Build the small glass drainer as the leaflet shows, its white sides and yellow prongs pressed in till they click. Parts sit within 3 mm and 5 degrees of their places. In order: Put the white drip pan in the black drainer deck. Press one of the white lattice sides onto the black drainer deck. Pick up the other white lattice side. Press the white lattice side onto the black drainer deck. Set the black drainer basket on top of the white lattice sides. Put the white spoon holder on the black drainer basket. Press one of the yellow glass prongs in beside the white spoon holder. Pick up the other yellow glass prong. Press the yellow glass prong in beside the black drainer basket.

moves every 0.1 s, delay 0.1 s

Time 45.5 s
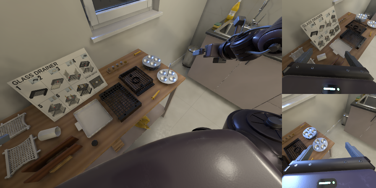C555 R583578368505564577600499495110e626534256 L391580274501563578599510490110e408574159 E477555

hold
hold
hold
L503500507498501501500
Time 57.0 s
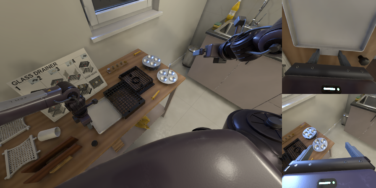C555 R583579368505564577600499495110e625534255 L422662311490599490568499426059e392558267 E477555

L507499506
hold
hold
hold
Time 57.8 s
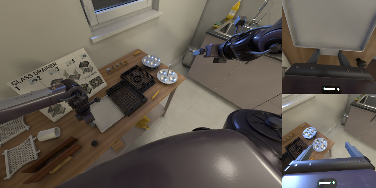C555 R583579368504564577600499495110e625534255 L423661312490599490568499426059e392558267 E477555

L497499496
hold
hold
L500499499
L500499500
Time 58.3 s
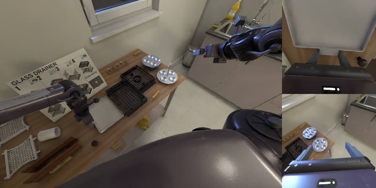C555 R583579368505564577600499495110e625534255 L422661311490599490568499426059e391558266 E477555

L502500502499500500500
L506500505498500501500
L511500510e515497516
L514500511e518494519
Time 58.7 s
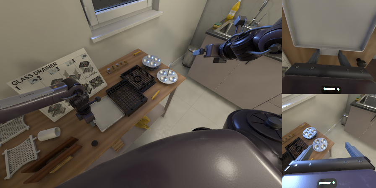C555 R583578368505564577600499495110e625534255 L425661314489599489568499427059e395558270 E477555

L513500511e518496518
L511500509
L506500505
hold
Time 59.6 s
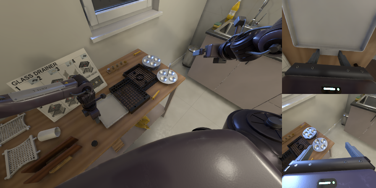C555 R583579368504564577600499495110e625534254 L429662318489599488568499426059e399556274 E477555

L495498494
L497498496
hold
hold
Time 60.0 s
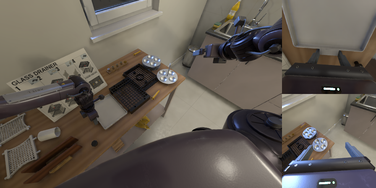C555 R583579368505564577600499495110e625534255 L427661316489599488568499426059e398556273 E477555

L499500500502500498500
L499500499503499497500
L499500499504499497500
L500500499503500497500
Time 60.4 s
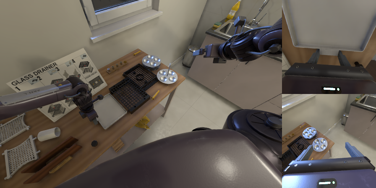C555 R583579368505564577600499495110e625534255 L427662316492599492568499427059e395556271 E477555

L500500499502500498500
hold
hold
hold
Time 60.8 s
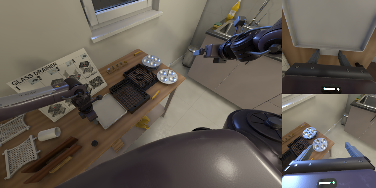C555 R583579368505564577600499495110e625534255 L427662317493599493568499427059e394556270 E477555

L504500501
L508501504
L511501507500501500500
L512500510
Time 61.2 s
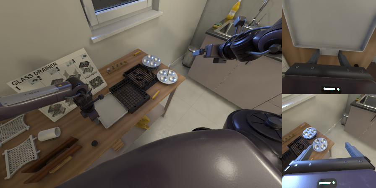C555 R583579368505564577600499495110e625534255 L430662319493599492568499427059e397557272 E477555

L512500510
L510499508
L505499504501500499500
hold
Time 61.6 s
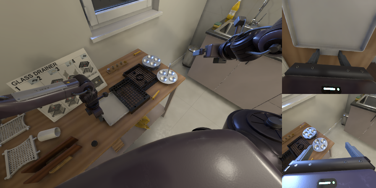C555 R583579368504564577600499495110e625534254 L434663322493599492568499427059e401558275 E477555

hold
hold
L505499505
L511499511
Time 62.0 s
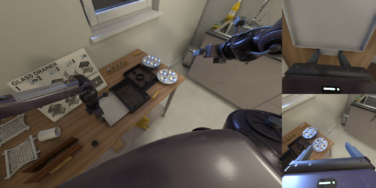C555 R583579368505564577600499495110e625534255 L435663324493599493568499427059e402558276 E477555

L517500516500500500500
L521500519
L523499521
L524499522
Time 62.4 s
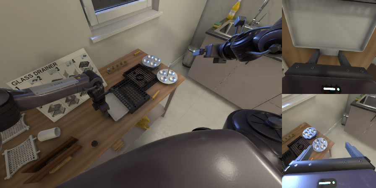C555 R583579368505564577600499495110e625534254 L444663332493599492568499427059e412560283 E477555

L525499522
L524499522
L523499521
L522499519
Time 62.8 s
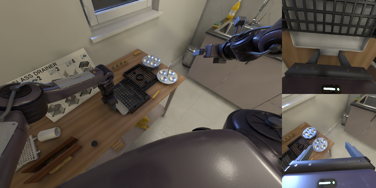C555 R583579368505564577600499495110e625534254 L456663343493599492568499427059e428562289 E477555

L516500514
L511499510
L508499507
L507499506
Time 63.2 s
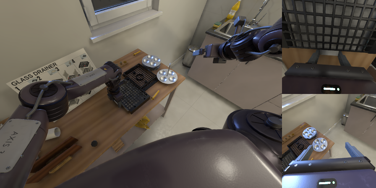C555 R583579368505564577600499495110e625534254 L461663348493599492568499427059e439564291 E477555

L504499503
hold
hold
L500499498500500500519
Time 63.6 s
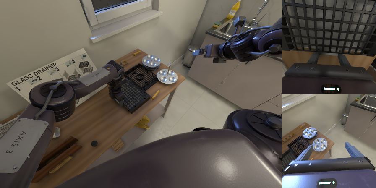C555 R583579368505564577600499495110e625534254 L462663349493599492568499427059e442564291 E477555

hold
hold
hold
hold
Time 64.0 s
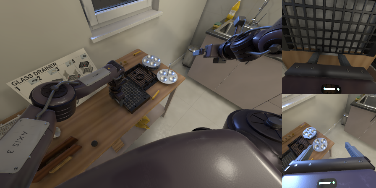C555 R583579368504564577600499495110e625534254 L462663349493599492568499427067e443565291 E477555

L499499498
L499498498
L499494498
L500487498
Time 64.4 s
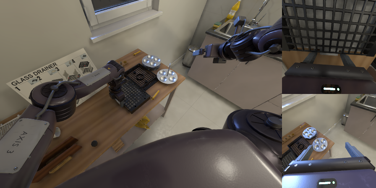C555 R583579368505564577600499495110e625534254 L462662349493599492568499427078e442564291 E477555

L500480499
L501476499
L501479499
L500485499
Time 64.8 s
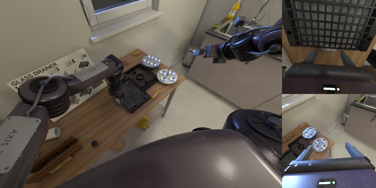C555 R583579368504564577600499495110e625534254 L463654350493599492568499427078e440559292 E477555

L500492498
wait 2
L499500498
E502500
E518498
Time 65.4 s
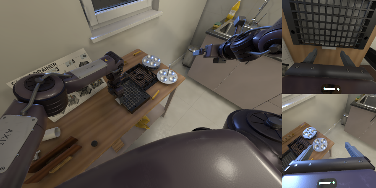C555 R583579367505564577600499495110e625534254 L463652350493599492568499427078e439558292 E477555

E547496
E581493
E609490
E626489
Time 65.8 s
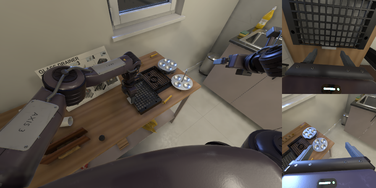C553 R617579339526564573594499467110e625534218 L497652356491599494544499410078e458558307 E494553

E627489
E611490
E581493
hold
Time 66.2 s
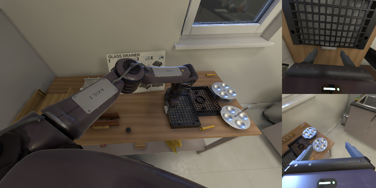C551 R652580270558564551567499426110e602535161 L556653343489599499496499400078e498559319 E523551

hold
hold
hold
hold
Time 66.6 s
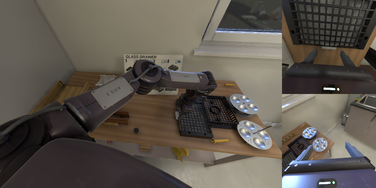C551 R655580260561564547561499421110e597535154 L563653339489599500489499401078e504559319 E527550

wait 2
L495491500501497500500e499489502
L489483502501495500500e492481509
L475481505502492500500e479474518
Re502500502 L461484508503489501500e470471523
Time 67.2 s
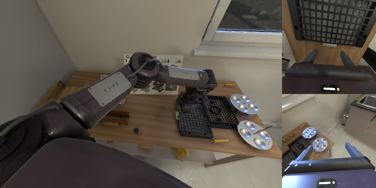C551 R655581260561564547561499421110e596536154 L556648341489599502498502400078e498552324 E527550

L452489511503487501500e462478523
L448494511503486501500e457488522
L448495513504486500500
L448498512504487500460
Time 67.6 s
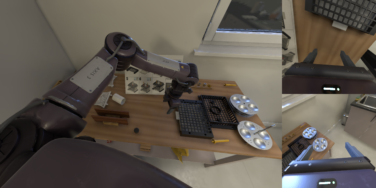C551 R655580260561564547562499421110e597535154 L537644346488599505517507402078e479543334 E527550

L448498512504487500460
L448499512504487500460
L448500512504487499500
L448500512504486499460
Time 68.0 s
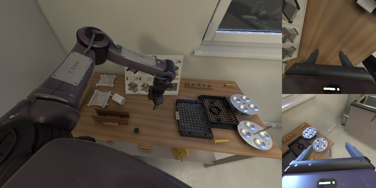C551 R655580260561564547562499421110e597535154 L514644351488599508536512408054e457542338 E527550

L448500513504486499500
L448500513505487498500e454496495
L448500512505487498500
L448499512504487498500
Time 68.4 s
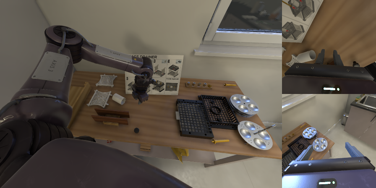C551 R655580260561564547562499421110e597535154 L492644357488598513555517418028e436541336 E527550

L448499512504487497500
L449500513505487497500
L449500513504487497500
L449499513504487496500
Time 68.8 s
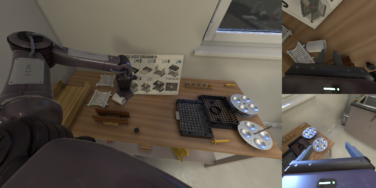C551 R655580260561564547562499421110e597535154 L467644364490598517573519434028e415543327 E527550

L449500512504487495500
L449500512504487495500
L449499512504487495500
L449499512503487495500
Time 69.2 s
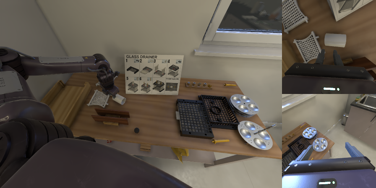C551 R655580260561564547562499421110e598535154 L448644369494598521585516449028e397549313 E527550

L450500512503487495500
L450501513503487494500
L450502512503487494500
L451505511502487494500
